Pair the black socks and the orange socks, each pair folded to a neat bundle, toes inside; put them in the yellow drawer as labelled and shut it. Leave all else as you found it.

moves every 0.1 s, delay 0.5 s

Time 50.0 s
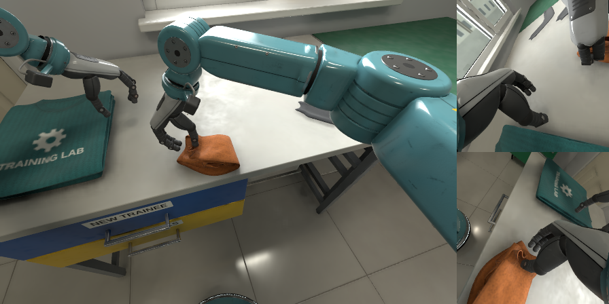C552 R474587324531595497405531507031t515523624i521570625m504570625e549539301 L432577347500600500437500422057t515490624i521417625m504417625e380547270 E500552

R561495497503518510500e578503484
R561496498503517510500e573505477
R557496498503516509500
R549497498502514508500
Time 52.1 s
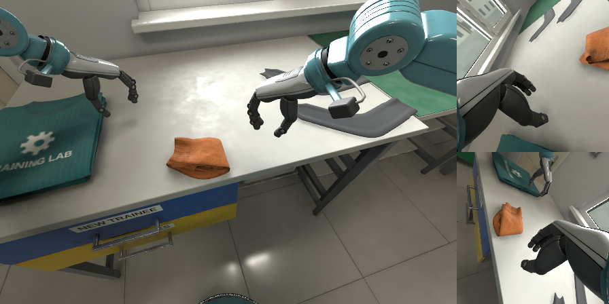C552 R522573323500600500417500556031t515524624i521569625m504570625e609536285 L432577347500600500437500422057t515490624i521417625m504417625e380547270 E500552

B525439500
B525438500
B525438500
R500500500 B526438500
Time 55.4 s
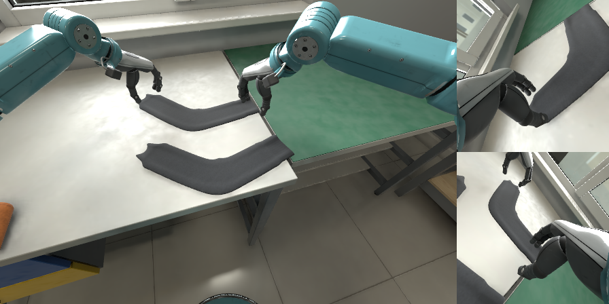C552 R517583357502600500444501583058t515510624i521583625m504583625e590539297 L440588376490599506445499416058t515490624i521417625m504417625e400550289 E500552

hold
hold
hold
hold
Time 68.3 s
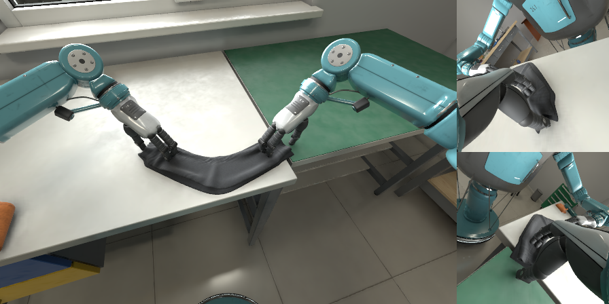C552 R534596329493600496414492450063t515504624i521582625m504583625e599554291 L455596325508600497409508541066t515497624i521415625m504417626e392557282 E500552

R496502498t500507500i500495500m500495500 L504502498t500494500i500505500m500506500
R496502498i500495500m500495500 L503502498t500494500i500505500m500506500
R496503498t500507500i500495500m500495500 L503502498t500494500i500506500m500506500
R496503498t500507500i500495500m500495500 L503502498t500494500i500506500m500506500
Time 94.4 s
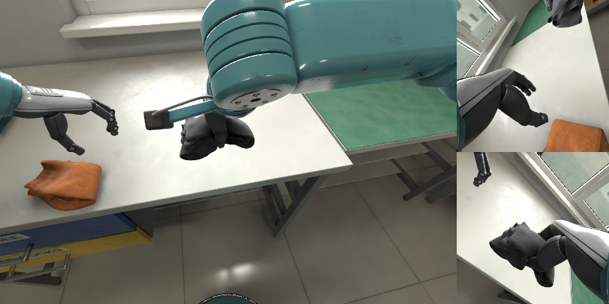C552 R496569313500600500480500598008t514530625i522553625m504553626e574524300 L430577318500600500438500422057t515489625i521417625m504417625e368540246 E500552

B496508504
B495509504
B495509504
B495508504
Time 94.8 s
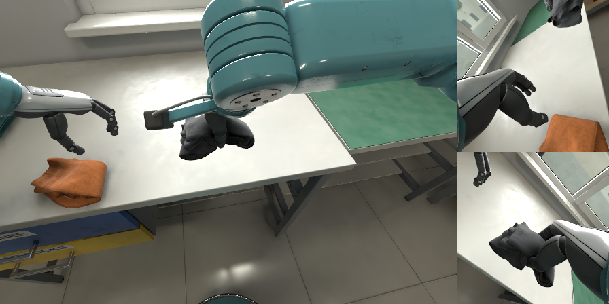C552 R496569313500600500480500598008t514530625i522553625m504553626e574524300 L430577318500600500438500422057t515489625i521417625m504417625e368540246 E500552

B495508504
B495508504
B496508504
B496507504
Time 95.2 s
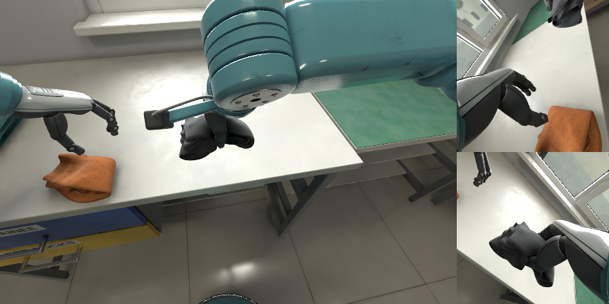C552 R496569313500600500480500598008t514530625i522553625m504553626e573524300 L430577318500600500438500422057t515489625i521417625m504417625e368540246 E500552

B496506503
B497506502
B498505502
B498503502
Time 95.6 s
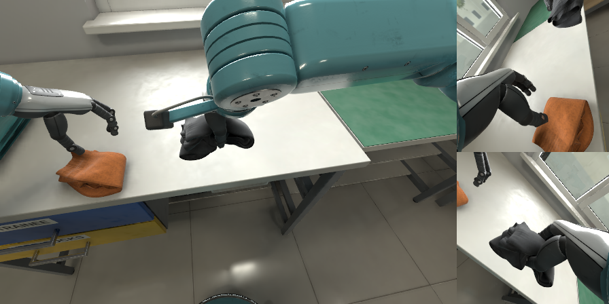C552 R496569313500600500480500598008t514530625i522553625m504553626e574524300 L430577318500600500438500422057t515489625i521417625m504417625e368540246 E500552

hold
B499501500
B498505502
B494511505
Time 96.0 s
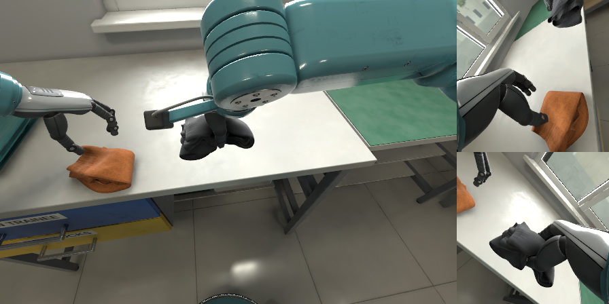C552 R496569313500600500480500598008t515530625i522553625m504553626e573524300 L430577318500600500438500422057t515489625i521417625m504417625e368540246 E500552

B489519509
B484527513
B479534517
B476540520
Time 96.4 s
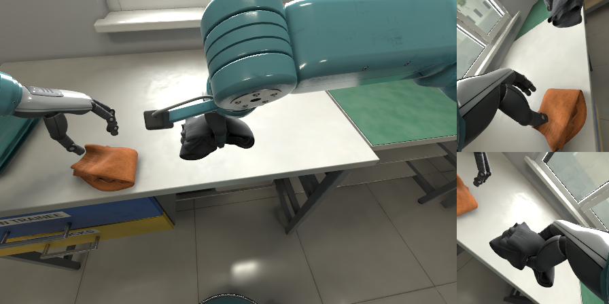C552 R496569313500600500480500598008t515530625i522553625m504553626e573524300 L430577318500600500438500422057t515489625i521417625m504417625e368540246 E500552

B473545522
B470549524
B467553525
B466555527
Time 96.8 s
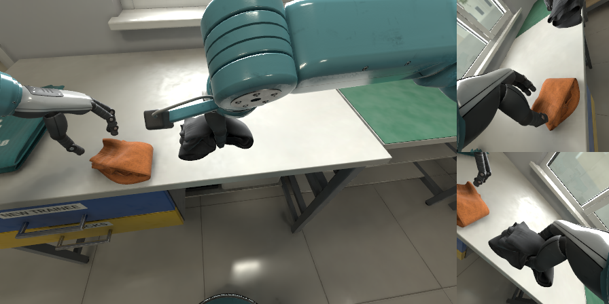C552 R496569313500600500480500598008t515530625i522553625m504553626e573524300 L430577318500600500438500422057t515489625i521417625m504417625e367540246 E500552

B465556528
B465557528
B466557527
B467555527
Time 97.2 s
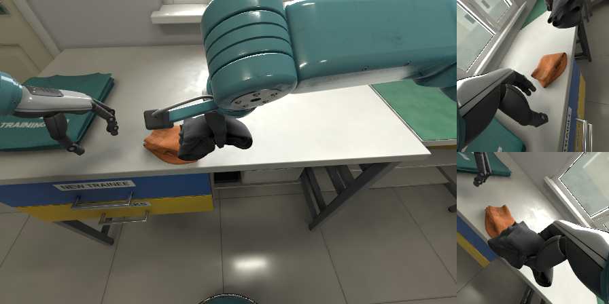C552 R496569313500600500480500598008t515530625i521553625m504553626e573524300 L430577318500600500438500422057t515489625i521417625m504417625e368540246 E500552

B468552526
B470548523
B474543521
B477538519
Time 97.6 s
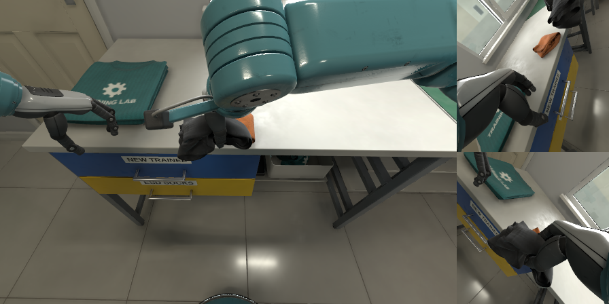C552 R496569313500600500480500598008t515530625i521553625m504553626e573524300 L430577318500600500438500422057t515489625i521417625m504417625e368540246 E500552

B481532516
B485525512
B490517508
B494509505
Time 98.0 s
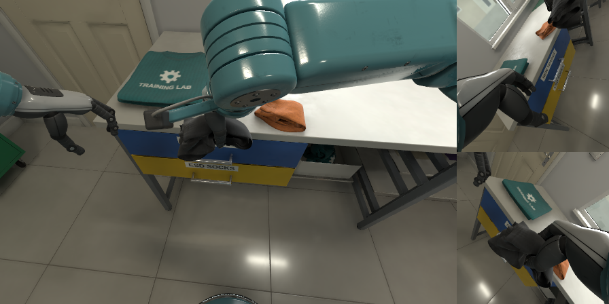C552 R496569313500600500480500598007t516530625i521553625m504553626e574524300 L430577318500600500438500422057t515489625i521417625m504417625e368540246 E500552

hold
hold
hold
hold
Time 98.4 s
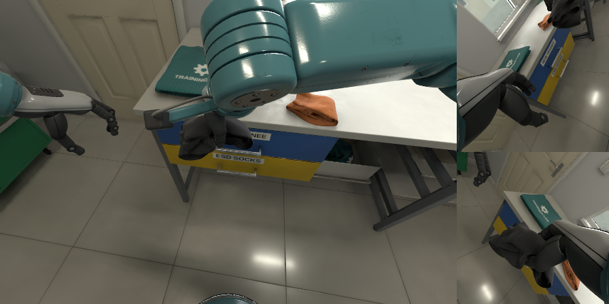C552 R496569313500600500480500598007t516530625i521553625m504553626e574524300 L430577318500600500438500422057t515489625i521417625m504417625e368540246 E500552

hold
hold
R500504501e499514504 L500504501e501507501
R500512501e495539509 L500512501e500519504
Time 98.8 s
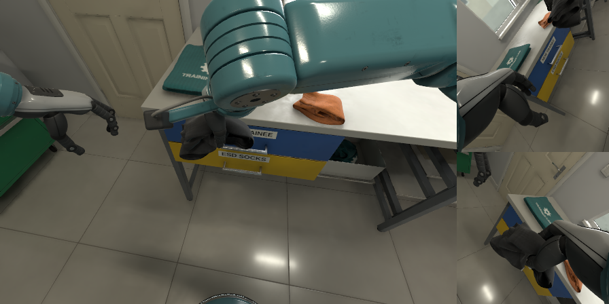C552 R496569313500600500480500598007t516530625i521553625m504553626e573524300 L430577318500600500438500422057t515489625i521417625m504417625e368540246 E500552

R500520502499500500500e492558513 L500521501499500500500e500529505
R500523501e489562513 L500523501e499532505
R500520500e486558511 L500520500e499530504
R500513499501500500500e485548508 L500513499e499524502
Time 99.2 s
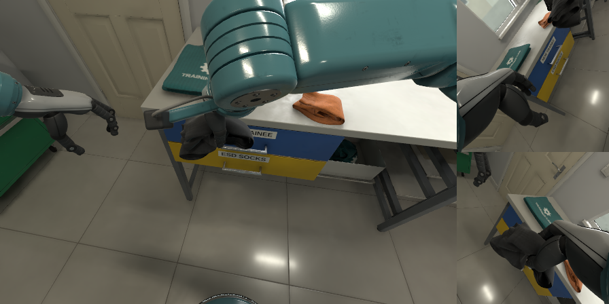C552 R496569313500600500480500598007t516530625i521553625m504553626e574524300 L430577318500600500438500422057t515489625i521417625m504417625e368540246 E500552

R500505498e489529503 L500505499501500500500e500515501
R500500498e494510500 L500500498e500506500
L500499499
hold
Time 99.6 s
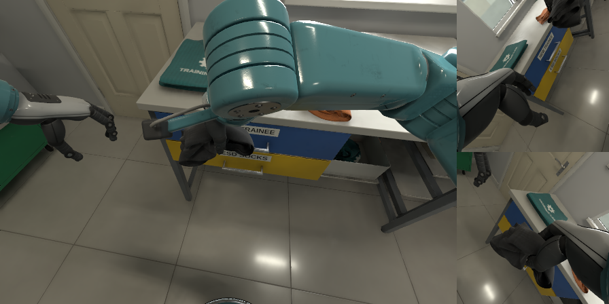C552 R496569309500600498480501598007t516530625i521553625m504553626e571537300 L430578314500600499438499422057t515489625i521417625m504417625e368543243 E500552

hold
hold
hold
L507506502502499499500t500498500i500501500m500501500
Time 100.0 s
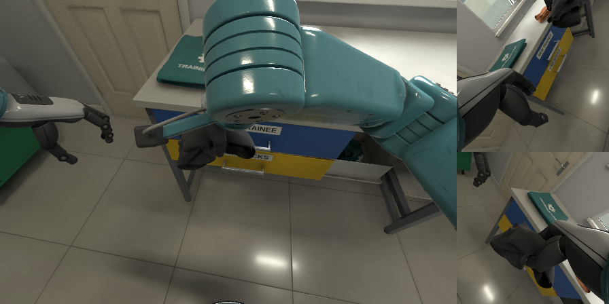C552 R496568307500600500480500598007t516530625i521553625m504553626e566547301 L430576312500600500438500422057t515489625i521417625m504417625e367546242 E500552

L515513505504498498500t500492500i500507500m500507500
L524521509506496497500t500489500i500512500m500512500
L533528512509495496500t500494500i500503500m500501500
L541534513511494495500t500500499i500501500m500501500
L546537512512493494500t500497500i500503500m500504500
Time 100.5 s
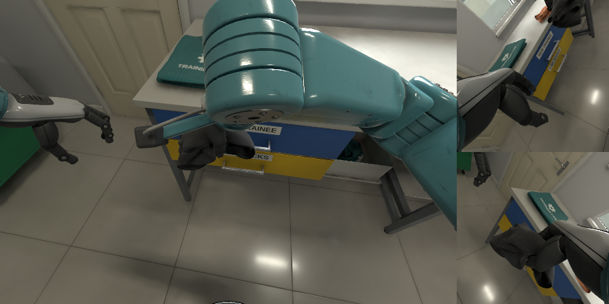C552 R496568307500600499480501598007t516530625i521553625m504553626e566547300 L430576312500600500438500422057t515489625i521417625m504417625e368546242 E500552

L548538510513493493500t500493499i500507499m500504499
L549538509513493493500t500499500i500502500m500501500
L549538508513493494500t500498500i500502500m500501500
L548539508513492494500t501492498i500506499m500504499
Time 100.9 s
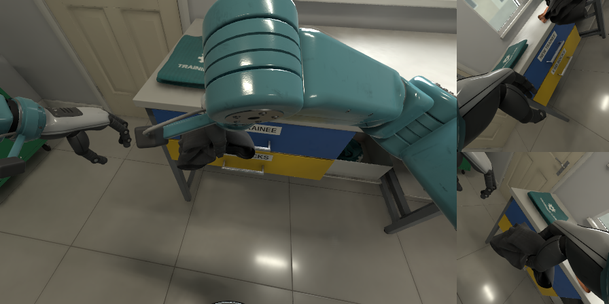C552 R496568307500600499480501598007t516530625i521553625m504553626e566547300 L440584316504600509442510419040t515480625i521425625m504425625e370553246 E500552

L548539508513492494500t500499500i500501500m500501500
L548540509513492494500t500503501m500500501
L547540509513493494500i500497501
L547540509513493494500e559536476
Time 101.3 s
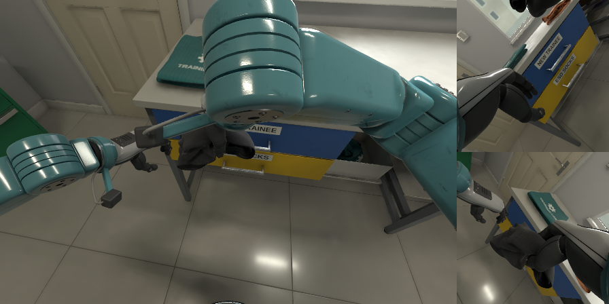C552 R496568307500600499480501598007t516530625i521553625m504553626e566547300 L460600321511596527452529417034t515477624i521429625m504427625e380574252 E500552

L546539509513493495500i500499500e561529476
L543537508512493495500e561522478
L535531507509495496500e551513484
L526523505507497497500
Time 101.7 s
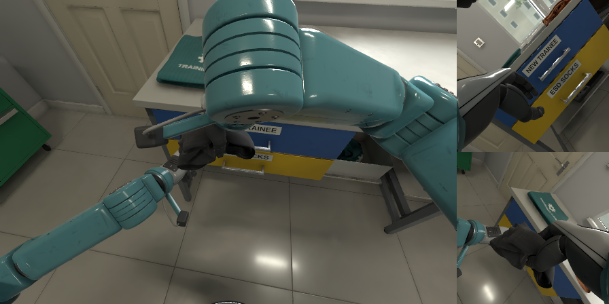C552 R496568307500600499480501598007t516530625i521553625m504553626e566547300 L481616326516588546465548420031t515475624i521431625m504428625e402599249 E500552

L515514503504498498500
L508507501502499499500
L504504501501499500500
L503504501501499500500
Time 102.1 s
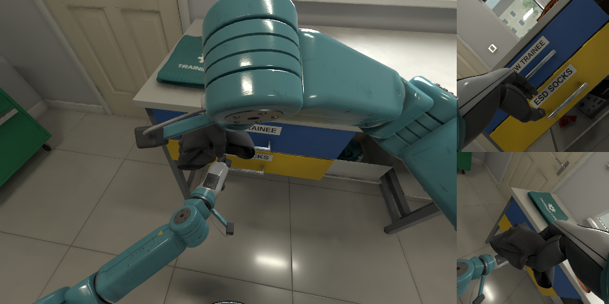C552 R496568307500600499480501598007t516530625i521553625m504553626e566547300 L500631330517576562478564427034t515478625i521429625m504428626e427611239 E500552

L502502501
hold
L500500500
hold
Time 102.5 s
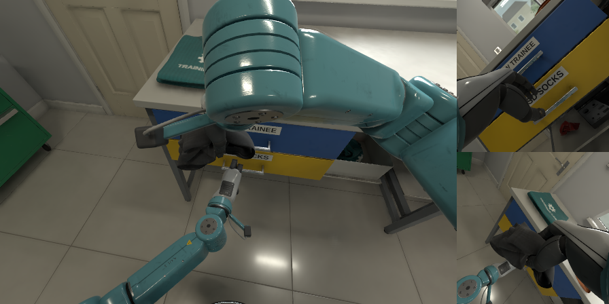C552 R496568307500600499480501598007t516530625i521553625m504553626e566547300 L508638332517571568483570431034t515478625i521429625m504428626e438613237 E500552

L500502502
L501508510
L502514520
L502518525
L503519525
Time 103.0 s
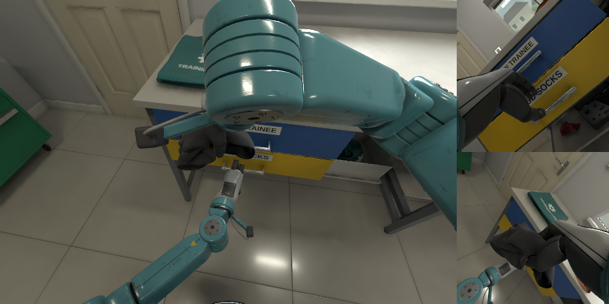C552 R496568307500600499480501598007t516530625i521553625m504553626e566547300 L509639332517571569483571431034t515478625i521429625m504428626e440613237 E500552

L503517521
L503515516
L502513513
L502511511
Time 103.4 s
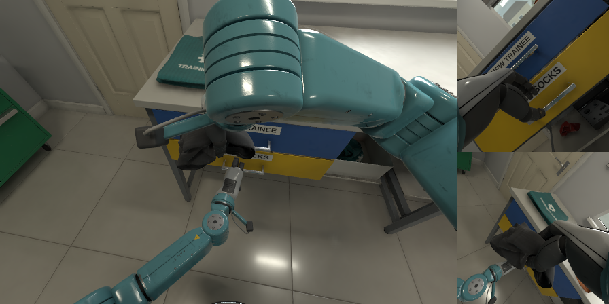C552 R496568307500600499480501598007t516530625i521553625m504553626e566547300 L509643338517571569483571431034t515478625i521429625m504428626e442613241 E500552

L501506507m500499500
L500503505
L500502504m500493502
R500500501 Lm500492502
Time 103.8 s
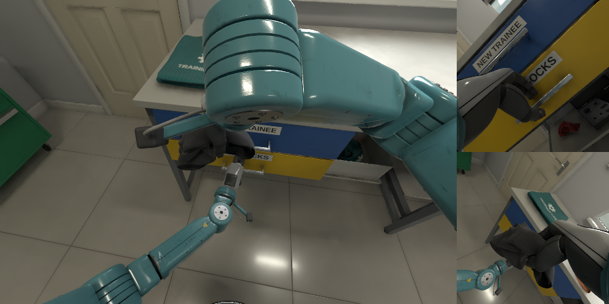C552 R496568307500600499480501598007t516530625i521553625m504553626e566547300 L510650346517571569483571431034t515478625i521429625m504428626e447610250 E500552

Lt500496500i500503500m500498502
Lt500494500i500505500m500501502
Lt500494499i500505500m500502501
Lt500494500i500505500m500503501
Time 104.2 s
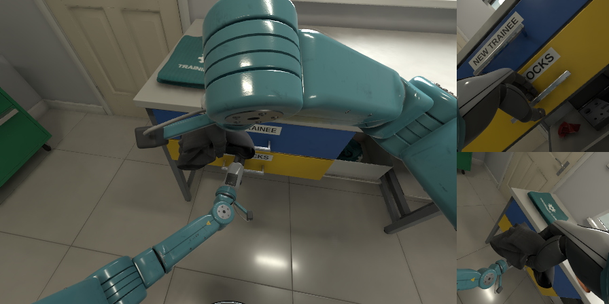C552 R496568307500600499480501598007t516530625i521553625m504553626e566547301 L511652348517570569483571432031t515478625i521429625m504434624e449609253 E500552

Lt500495500i500505500m500503501
Li500505500m500503501
Lt500495500i500505500m500504501
Lt500495500i500505500m500504500
Lt500497500i500505500m500505500
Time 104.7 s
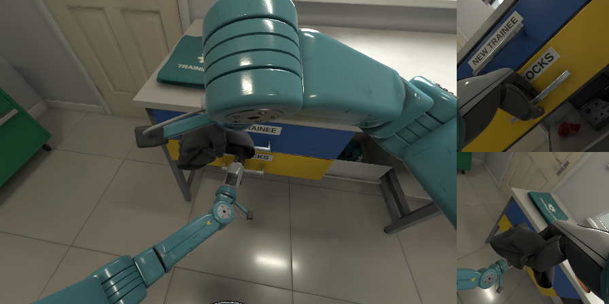C552 R496568307500600499480501598007t516530625i521553625m504553626e566547301 L511652348517570569483571432022t515473625i521433625m504438624e449608253 E500552

Lt500501500i500505500m500505500
Li500506500m500504500
Li500506500
L500500498t501488496i499505497m500502498
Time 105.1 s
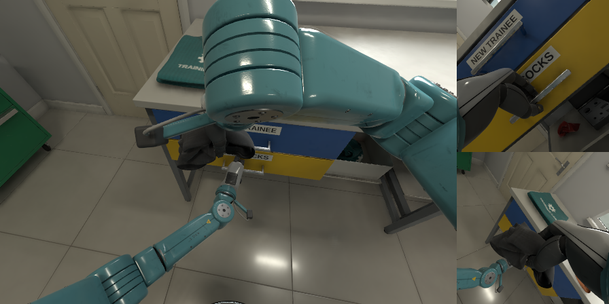C552 R496568307500600499480501598007t516530625i521553625m504553626e566547300 L511652349517571569483571431012t516468625i521439625m504442625e449608253 E500552

L499500490t502477492i499510494m500505496
L497500479t503471488i499513492m500507496
L495499466t502477491i499515493
L494498454t501480491i497516492m501507496
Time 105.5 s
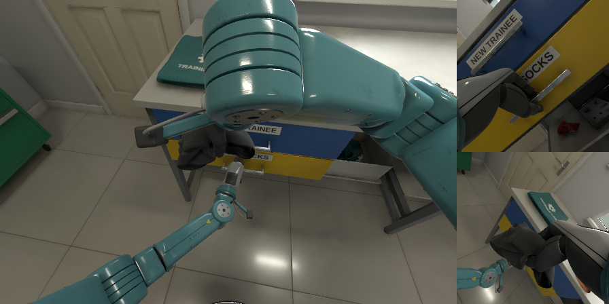C552 R496568307500600499480501598007t516530625i521553625m504553626e566547300 L511652349517571569483571431006t515468625i521445626m504448626e449608253 E500552

L494498448i494513494
L494498448i494515493m501505497
L492497449
L492497448
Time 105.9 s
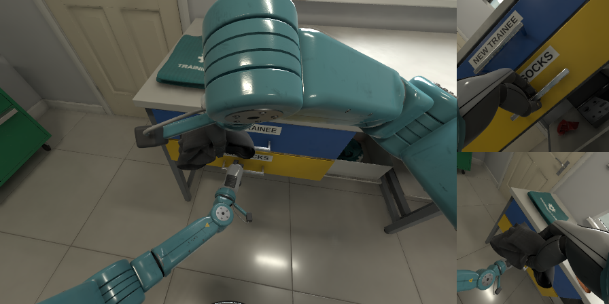C552 R496568307500600499480501598007t516530625i521553625m504553626e566547300 L510653345516571568483570431000t517460623i523448624m504451624e447609250 E500552

L492497448
L492498448
L493498449
L493497450
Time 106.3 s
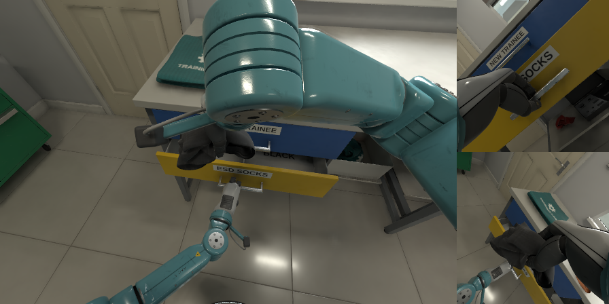C552 R496568307500600499480501598007t516530625i521553625m504553626e566547300 L507653327516571568484570431000t516459623i522448624m505452624e439613235 E500552

L494497457t500481492i496517492m500506496
L495497467
L496497479
L497497487
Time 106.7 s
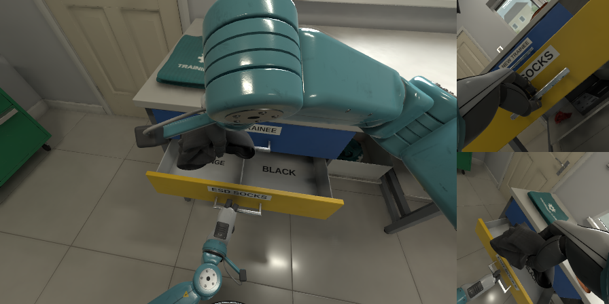C552 R496568307500600499480501598007t516530625i521553625m504553626e566547300 L503653307516571569484571431000t517460623i524448624m505452624e432613220 E500552

L498497492i502514494
hold
Li502515493m500507496
hold
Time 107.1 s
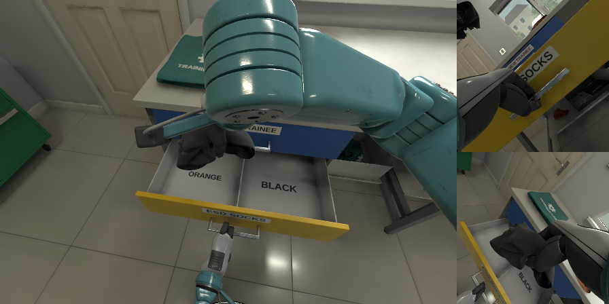C552 R496568307500600499480501598007t516530625i521553625m504553626e566547300 L501653291517571568483570431000t516460623i518448624m505452623e427611211 E500552

hold
hold
hold
R508507501501501500500e511499499
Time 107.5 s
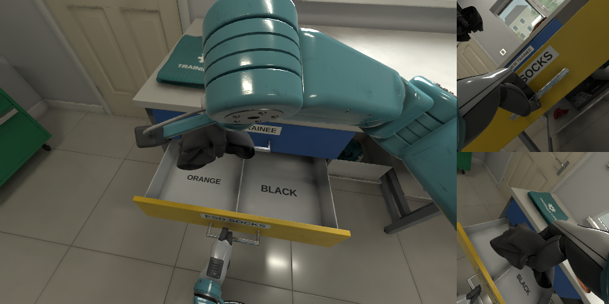C552 R496568307500600499480501598007t516530625i521553625m504553626e566547300 L501653288516571569483571431000t516460623i519448624m505452623e426611209 E500552

R518517503501502500500e525497497
R529527506500504500500e540494494
R537534509500505500500e547499490
R544539510500506500500e550511484
R546543510500506500500e549521478 Lt500481492m499508495
R547543510500506500500e547522473
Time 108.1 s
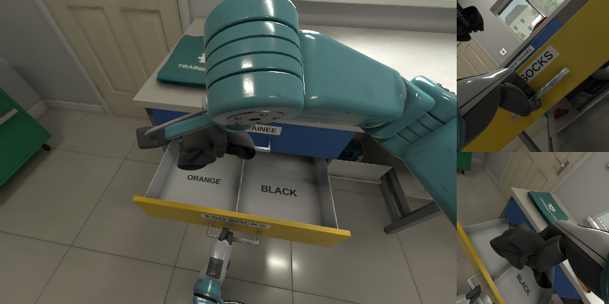C552 R497569307500600500481500598007t516530625i521553625m504553626e568547300 L501653288516571569483571431000t517460623i520448624m506452624e426611209 E500552

R547544510500506500500e545519470
R546544510500506500500
R545543510500506499500
R538543508500505499500
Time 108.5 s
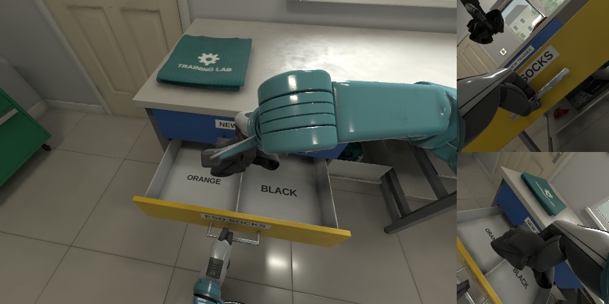C552 R512583311500600500488500599007t516530625i521553625m504553626e587548296 L500653288516571569483571431000t517460623i520449624m506452623e426611209 E500552

R528543507501504500500
R516543505e507514486
R508543504500501500500e499514493
R502543503e495517496
